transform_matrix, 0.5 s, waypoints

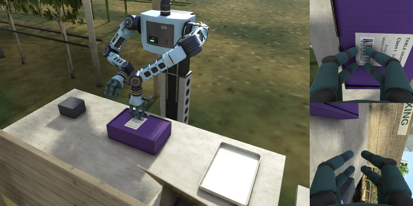R 495 -107 168, 92 8 -38, 37 3 93, 14, tips 19 -23 131, 19 7 131, -19 6 131, -19 -22 131. L 499 101 104, 1 0 -100, 100 8 1, 12, tips 19 14 131, 19 -14 131, -19 -15 131, -19 14 131. Base. Camera 1339 774 856, -70 -47 -53, -55 84 -1
right matrix: -0.083 0.374 0.924 0.495 0.997 0.028 0.078 -0.107 0.003 0.927 -0.375 0.168; gripper: 0.014; thumb: 0.019 -0.023 0.131; index: 0.019 0.007 0.131; middle: -0.019 0.006 0.131; ring: -0.019 -0.022 0.131
left matrix: -0.082 0.997 0.006 0.499 0.997 0.082 0.002 0.101 0.001 0.006 -1.000 0.104; gripper: 0.012; thumb: 0.019 0.014 0.131; index: 0.019 -0.014 0.131; middle: -0.019 -0.015 0.131; ring: -0.019 0.014 0.131
base: 0.000 0.000 0.000

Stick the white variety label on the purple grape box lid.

right matrix: -0.083 0.375 0.923 0.495 0.997 0.028 0.079 -0.107 0.004 0.927 -0.376 0.168; thumb: 0.019 -0.022 0.131; index: 0.019 0.008 0.132; middle: -0.019 0.005 0.131
left matrix: -0.082 0.997 0.000 0.496 0.997 0.082 0.000 0.124 0.000 0.000 -1.000 0.108; gripper: 0.013; thumb: 0.019 0.015 0.132; index: 0.019 -0.015 0.131
